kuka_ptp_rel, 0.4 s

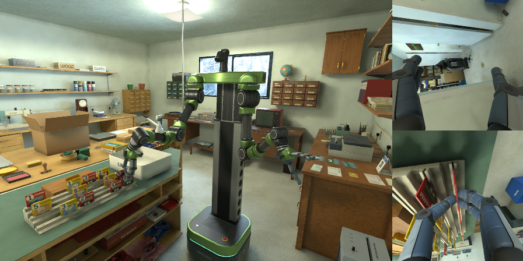R joints -7 42 65 -37 -94 -85, 758 -194 88, 27 9 -96, -3 100 9, 0, tips 0 -9 145, 12 7 146, -12 7 146. L joints 56 0 133 0 -101 -1, 369 637 195, 55 78 -31, -18 -25 -95, 126, tips 0 75 145, 12 -74 147, -12 -74 147. Torso joints 612. Base. Camera 1413 747 587, -79 -57 -22, -58 81 1

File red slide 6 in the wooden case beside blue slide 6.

R: PTP_REL {A1 0.99, A2 1.34, A3 11.63, A4 -1.12, A5 -9.80, A6 -8.68}
R: SET_index({index_x 0.0, index_y -1.9, index_z -0.3})
R: SET_middle({middle_x 0.0, middle_y -1.1, middle_z -0.1})
L: PTP_REL {A1 0.00, A2 -0.02, A3 0.06, A4 0.00, A5 -0.03, A6 0.00}
